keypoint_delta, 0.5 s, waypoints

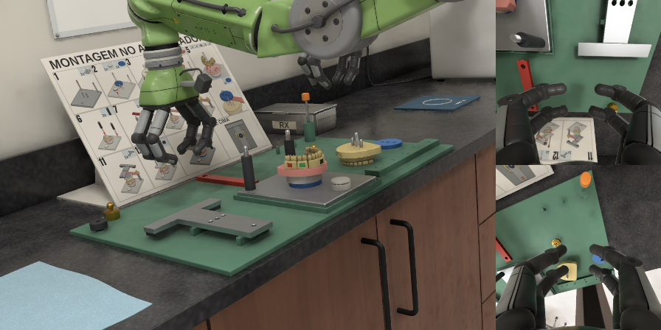R 141 179 1271, 0 100 -1, 86 1 50, 33, tips 19 -24 147, 18 25 146, -18 25 146, -18 -25 146. L -141 240 1020, 0 100 0, -67 0 -75, 37, tips 18 29 132, 18 -24 131, -18 -23 131, -18 23 131. Base. Camera 327, -3 25 97, 99 13 0

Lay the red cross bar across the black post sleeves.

R512501519504499504494499504t500500500i500500500m500500500r500500500 L531524554504501507494500496t500494498i500501500m500500500r500500500 B500500500
